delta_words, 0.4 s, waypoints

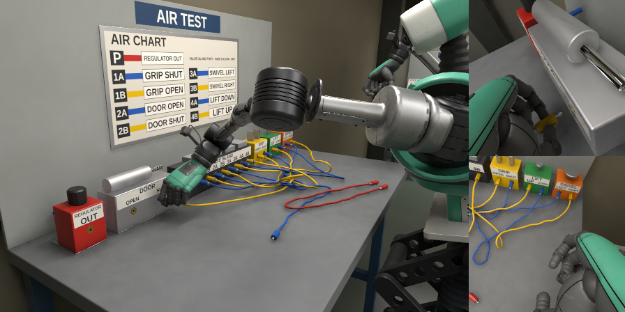R 526 121 1262, -7 90 -44, -65 29 70, 20, tips 16 22 106, 17 72 108, 6 43 74, -10 40 66, -22 40 59. L -167 371 848, -26 95 16, 60 3 80, 1, tips 20 -35 106, 19 -57 107, 6 -45 62, -10 -43 56, -22 -42 51. Base. Camera 404, 0 27 96, 100 0 0

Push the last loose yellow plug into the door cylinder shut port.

R right 0 tipaway 0 open 1t500499500i500500500m500500500r500500500l500500500 L left 4 down 1 away 3 tipaway 0 close 1t501477485i505521485m500500500r500501500l500500500 B500500500
